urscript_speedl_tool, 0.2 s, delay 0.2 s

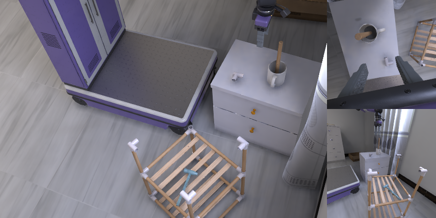R 230 1287 1187, -1 100 0, -40 0 -92, 62. Camera 2018, -11 82 56, 99 13 0

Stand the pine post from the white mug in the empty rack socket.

speedl(in_tool([0.101, -0.051, 0.050, 0.01, 0.02, 0.00]), a=5)
rq_move(118)
